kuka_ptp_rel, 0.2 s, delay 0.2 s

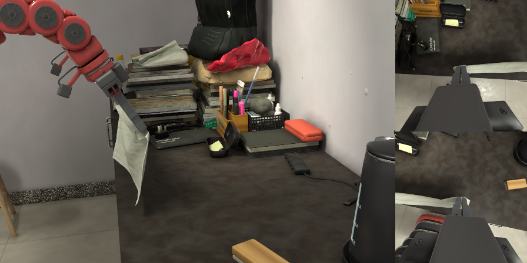R joints 29 -3 28 35 58 -26 5, 466 -267 201, 50 7 -87, 13 -99 0, 2. L joints -44 -3 -30 35 -67 -25 9, 426 20 201, 49 6 -87, 13 -99 0, 2. Torso joints 868. Camera 415 -1274 474, 16 95 -28, 98 -18 -5

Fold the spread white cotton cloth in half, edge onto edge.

R: PTP_REL {A1 -12.01, A2 0.82, A3 -2.41, A4 -4.02, A5 -4.97, A6 1.99, A7 -1.95}
R: GRIP(5.6)
L: PTP_REL {A1 13.04, A2 0.52, A3 2.78, A4 -3.66, A5 6.22, A6 1.69, A7 0.85}
